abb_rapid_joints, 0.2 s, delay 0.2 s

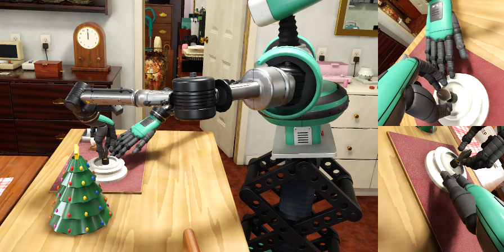R joints 65 7 -71 89 37 -64 19, 496 165 22, 10 0 -99, 58 81 6, 29, tips 56 104 74, 26 143 96, 4 153 102, -18 145 97, -40 123 85. L joints 103 56 -101 70 132 -74 -84, 561 296 86, 0 0 -100, -2 100 0, 30, tips 15 -24 125, 24 -69 125, 6 -69 126, -10 -41 65, -21 -39 59. Torso joints 194. Base. Camera 55 1198 545, 25 -91 -34, -96 -28 4
T_ROB_R: MoveAbsJ [65.4,7.4,-71.1,89.4,36.9,-64.1,19.2], vmax, fine, tool0;
T_ROB_R: g_MoveTo 29.2;
T_ROB_R: Set_thumb [55.6,104.3,73.9];
T_ROB_R: Set_index [26.5,143.5,96.4];
T_ROB_R: Set_middle [4.2,153.4,101.8];
T_ROB_R: Set_ring [-17.6,144.5,97.1];
T_ROB_R: Set_little [-40.0,122.7,84.7];
T_ROB_L: MoveAbsJ [102.6,56.0,-101.3,69.6,131.8,-74.3,-84.0], vmax, fine, tool0;
T_ROB_L: g_MoveTo 29.5;
T_ROB_L: Set_thumb [14.6,-24.3,124.5];
T_ROB_L: Set_index [24.0,-69.0,125.4];
T_ROB_L: Set_middle [6.3,-68.7,125.6];
T_ROB_L: Set_ring [-9.8,-40.8,65.5];
T_ROB_L: Set_little [-21.2,-38.7,59.3];
Set_torso [194.4];
Set_base [0.0,0.0,0.0];

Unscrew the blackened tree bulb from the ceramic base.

T_ROB_R: MoveAbsJ [66.0,6.2,-71.6,87.1,38.9,-66.1,17.9], vmax, fine, tool0;
T_ROB_R: g_MoveTo 14.0;
T_ROB_R: Set_thumb [55.5,104.3,73.9];
T_ROB_R: Set_index [26.9,144.2,95.8];
T_ROB_R: Set_middle [7.7,134.1,118.1];
T_ROB_R: Set_ring [-17.7,144.6,97.1];
T_ROB_R: Set_little [-40.5,123.5,84.3];
T_ROB_L: MoveAbsJ [100.7,31.4,-103.0,37.0,126.3,-109.2,-134.4], vmax, fine, tool0;
T_ROB_L: g_MoveTo 29.8;
T_ROB_L: Set_thumb [14.7,-24.2,124.6];
T_ROB_L: Set_middle [6.3,-68.4,125.6];
T_ROB_L: Set_ring [-9.8,-40.8,65.2];
T_ROB_L: Set_little [-20.9,-38.7,59.2];
Set_base [0.0,0.1,0.0];
